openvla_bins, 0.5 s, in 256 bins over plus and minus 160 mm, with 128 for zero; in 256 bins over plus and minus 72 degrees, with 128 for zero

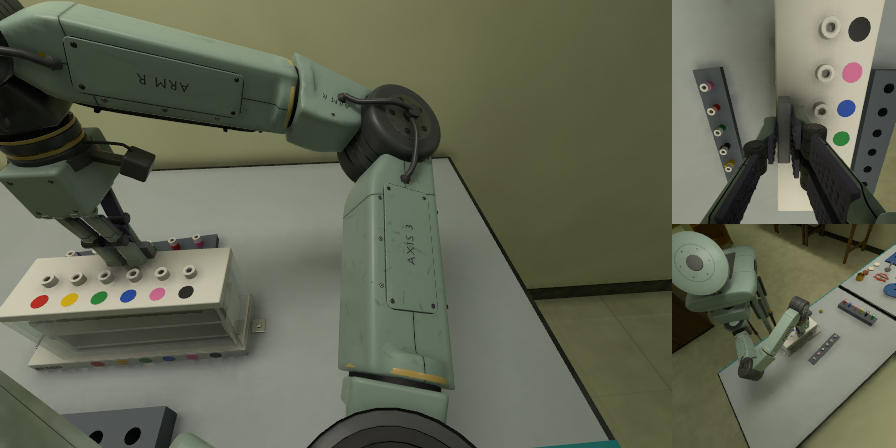R -272 31 399, 0 70 71, 8 71 -70, 12. Base. Head 26 46. Camera 481, 0 -69 -72

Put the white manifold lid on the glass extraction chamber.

128 128 128 128 128 128 57 128 128 128 128 128
